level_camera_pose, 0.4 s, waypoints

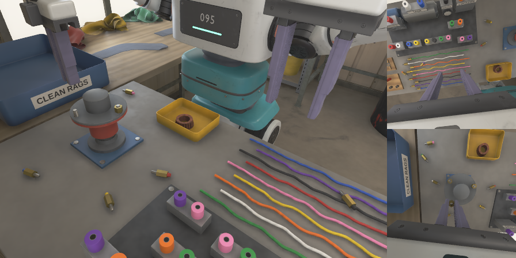R -274 275 533, 0 100 0, 72 0 -69, 16. L 157 208 338, 0 100 0, -78 0 63, 56. Base. Camera 1326, 1 62 79, 100 -2 0
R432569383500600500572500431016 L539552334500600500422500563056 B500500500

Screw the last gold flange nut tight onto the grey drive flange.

R433567374500600500596500471000 L539552335500600500422500563056
